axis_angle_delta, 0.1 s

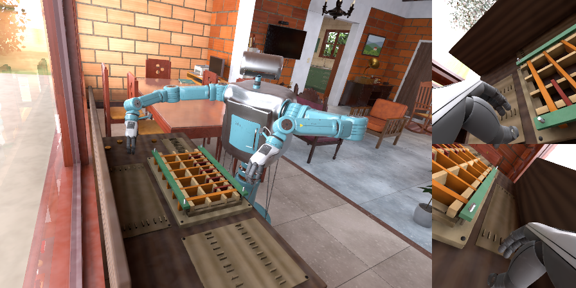R 673 -288 41, 0 1 -100, 66 75 0, 40, tips 15 19 124, 24 75 125, 7 74 126. L 530 321 133, 0 0 -100, -100 0 0, 30, tips 15 -24 125, 24 -70 125, 7 -70 125. Base. Camera 1230 682 586, -71 -58 -40, -67 73 13

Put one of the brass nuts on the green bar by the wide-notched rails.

right position: 0.0 0.0 0.0; rotation: -0.88 -0.21 -0.41 0.2; gripper: 4.1; thumb: 0.0 0.0 0.0; index: 0.0 0.0 0.0; middle: 0.0 -0.1 0.0
left position: 0.0 0.0 0.0; gripper: 3.0; thumb: 0.0 -0.1 0.0; index: 0.0 0.0 0.0; middle: 0.0 0.0 0.0
base: 0.1 -0.2 0.0
